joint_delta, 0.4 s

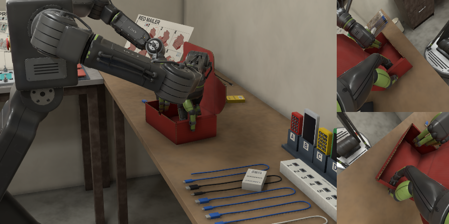R joints 65 18 -81 81 73 -79 -37, 459 -44 847, 6 -44 -90, -13 89 -44, 7, tips 16 36 123, 22 56 123, 9 59 123, -10 43 56, -22 42 51. L joints 83 52 -113 97 -60 38 113, 424 178 844, 1 0 -100, -3 100 0, 5, tips 17 -39 123, 22 -59 124, 6 -57 123, -10 -43 56, -22 -42 51. Torso joints 458. Base. Camera -49 -1480 1471, 27 90 -35, 96 -29 -1

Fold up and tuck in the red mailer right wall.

R501489491492494492506494t504537480i499487494m496482490r500501499l500500500 L521510500516497515516507t500504500i500495500m500495500r500500500l500500501 B500500500
